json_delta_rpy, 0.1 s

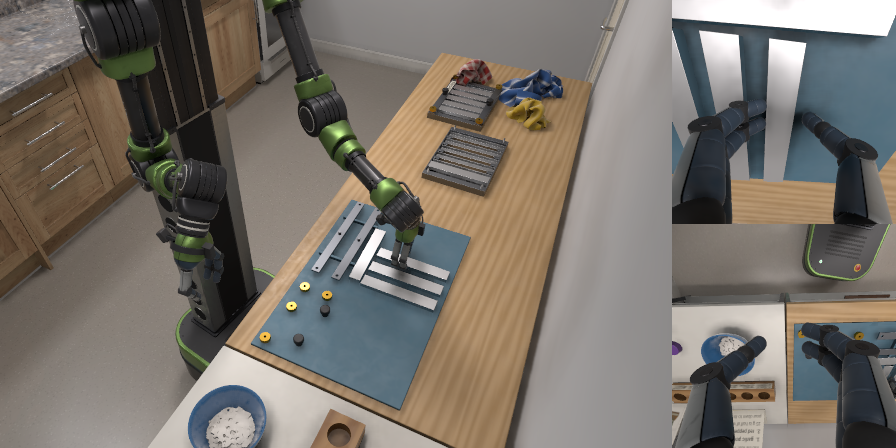R 342 -365 1084, 0 0 -100, -23 97 0, 39, tips 0 -28 145, 12 27 147, -12 27 147. L 569 112 891, 0 0 -100, -17 99 0, 39, tips 0 29 146, 12 -27 146, -12 -28 147. Base. Camera 956 -752 1904, -42 59 -69, 82 58 0

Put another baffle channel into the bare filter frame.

{"left": {"position": {"x": 0.4, "y": -1.3, "z": -1.3}}}
